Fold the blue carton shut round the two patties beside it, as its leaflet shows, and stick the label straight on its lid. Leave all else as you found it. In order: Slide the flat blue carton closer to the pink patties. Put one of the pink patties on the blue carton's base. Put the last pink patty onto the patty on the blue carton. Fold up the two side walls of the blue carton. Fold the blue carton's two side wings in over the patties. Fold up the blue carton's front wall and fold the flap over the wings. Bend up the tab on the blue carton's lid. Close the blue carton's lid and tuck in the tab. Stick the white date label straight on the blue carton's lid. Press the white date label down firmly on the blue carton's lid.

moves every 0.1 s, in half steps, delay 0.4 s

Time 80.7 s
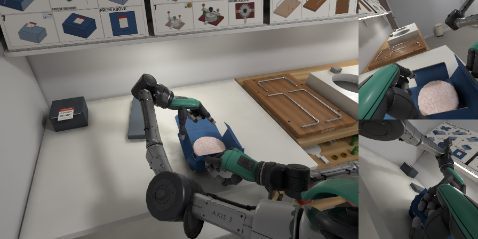C539 R524632351452582532431443545007t518531606i518563608m506544574r490540566l479539560e646621349 L518622388534591477411523461072t515512623i515396624m506456574r490460566l479461560e499603315

L536514508497500505500
L518516505490500522500t499499500
L503512501487498527500
L489508499489500524500
L474502498492500521500
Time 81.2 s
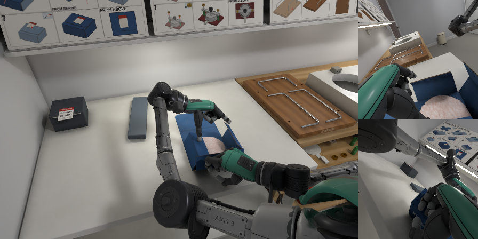C539 R524632351452582532431443545007t518531606i518563608m506544574r490540566l479539560e646621349 L532625391541589481413532463072t515513623i515396624m506456574r490460566l479461560e501609315

L468498497493500517500
L473500502494500514500i500499500
L483502507494500514500
L492502507
hold
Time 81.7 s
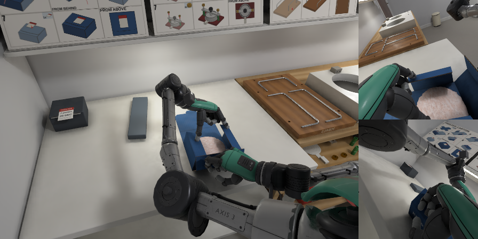C539 R524632351452582532431443545007t518531606i518563608m506544574r490540566l479539560e646621349 L529628391521594472409509460071t516512623i515395624m506456574r490460566l479461560e502606318

Lt498500499
hold
Lt498501499i499500500
Lt498502499
Lt498503499
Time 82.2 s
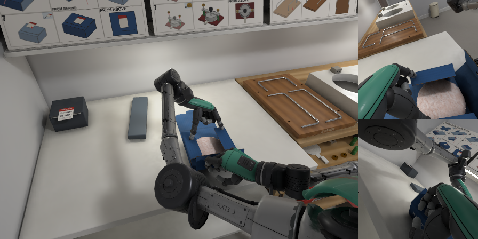C539 R524632351452582532431443545007t518531606i518563608m506544574r490540566l479539560e646621349 L525628391514594469408500460072t516512623i516394624m506456574r490460566l479461560e502603320

Li498500500
Lt499501499
hold
hold
hold
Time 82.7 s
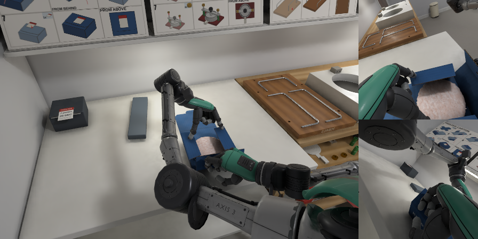C539 R524632351452582532431443545007t518531606i518563608m506544574r490540566l479539560e646621349 L525628391514594469408500460075t515515621i516394624m506456574r490460566l479461560e502603320

R497494524e501470523
R491488547e501456531 Lt499500500
R492488555e503468522
R492494549e502482512
R492502542e500488508
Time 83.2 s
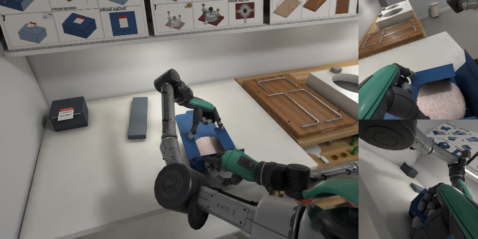C539 R524632352452582531431443545007t518531606i518562608m506544574r490540566l479539560e646621349 L525628391514594469408500460076t514516620i515394624m506456574r490460566l479461560e502603320

R492506536e499482509 Li501500500
R496510526e499480511 Li501500500
R497512518e500484508
R501514510501502502500
R506514506501504502500 Lt500499501i500498499
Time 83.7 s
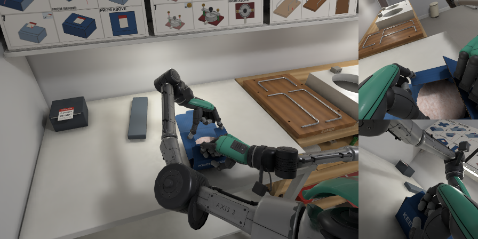C539 R522630365452582532431443545007t518531606i518562607m506544574r490540566l479539560e646613355 L525628391514594469408500460076t514516620i514394624m506456574r490460566l479461560e502603320

Ri500500502 Lt501497503
L503500501i500497499
Ri500498502 Lt501498502
Lt501498501i500496499
hold
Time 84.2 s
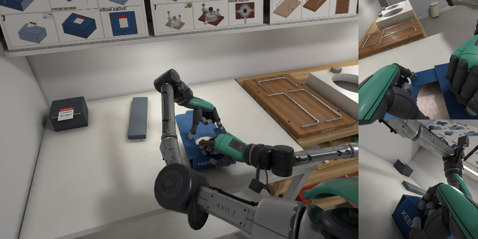C539 R522632367451581533433441545008t518531606i518564607m506544574r490540566l479539560e647611356 L525628391514594469408500460074t514515621i515396624m506456574r490460566l479461560e502603320

Ri499498501 Li500501500
R504512505502504499500
R501512504508514504500i499497501 Li500499500
R501514502512524511500 L503502501
R500514500515530514500 L503502501i500496499
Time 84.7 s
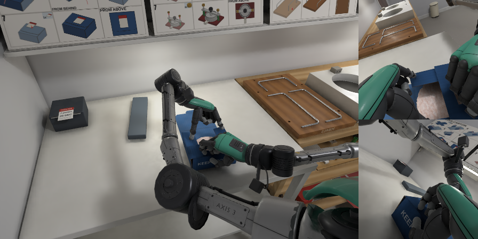C539 R522631367451581533433441545008t518531606i518564608m506544574r490540566l479539560e647611356 L525628391514594469408500460072t515512623i515394624m506456574r490460566l479461560e502603320

R498512501517532514500 L503500501
R497512503517532514500e465522467 L503500503t501500500i500497499
R496512501517530514500e464528459 L505500503i500499500
R496512501517530514500e463536449 Li500501500
R496512501514530512500 L503502501
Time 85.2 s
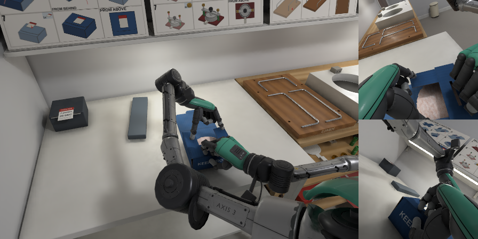C539 R522632368451572549447431549007t518531606i518563608m506544574r490540566l479539560e644617351 L526628391514594469408500460072t515512623i515395624m506456574r490460566l479461560e502603320

R498510501509520508500
hold
hold
Lt499500500
Ri500497500
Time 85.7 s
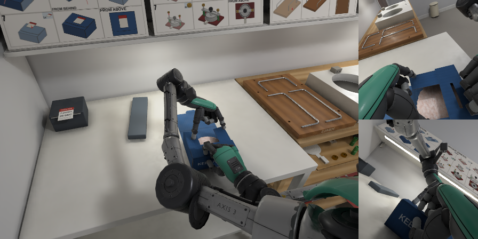C539 R521632368458558570470418550007t518531606i518563608m506544574r490540566l479539560e634624340 L527628392514594469408500460072t516512623i515395623m506456574r490460566l479461560e503604321

hold
hold
hold
Ri500497499
hold
hold
hold
Ri500496499
hold
hold
Lt499499500
Rt499500501
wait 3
Ri500495499
